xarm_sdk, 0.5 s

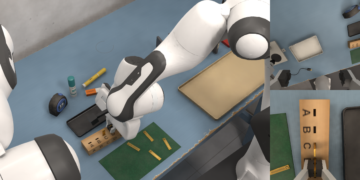R 443 -19 51, 1 35 -94, 100 -2 0, 2. L 593 316 337, 7 -8 -99, -26 -96 6, 80. Camera -223 382 1138, 52 -39 -76, -59 -81 1
right.set_servo_cartesian([443.5, -19.1, 51.0, 179.9, -20.7, 89.0])
right.set_gripper_position(24)
left.set_servo_cartesian([593.2, 315.6, 336.7, 176.8, -5.1, -15.0])
left.set_gripper_position(850)

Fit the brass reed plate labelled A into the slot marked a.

right.set_servo_cartesian([444.3, -6.3, 108.2, 179.8, -20.8, 89.1])
right.set_gripper_position(3)
left.set_servo_cartesian([593.0, 315.7, 336.8, 176.8, -5.1, -15.0])
